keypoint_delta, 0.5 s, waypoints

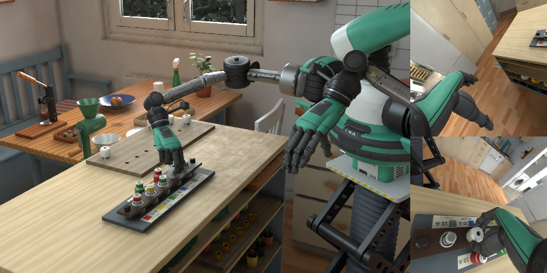R -112 675 1396, 1 100 1, 45 1 -89, 31, tips 14 23 124, 24 68 125, 6 69 125, -10 43 56, -22 41 51. L 215 449 962, 0 100 0, 86 0 52, 96, tips 15 12 123, 21 -106 124, 4 -106 125, -13 -107 122, -28 -104 102. Base. Camera 747, -1 38 93, 100 2 0

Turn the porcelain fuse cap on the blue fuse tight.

R501500501520501488475500507t502515496i499491498m500491497r500500500l500500500 L500500500499500500499500500 B500500500
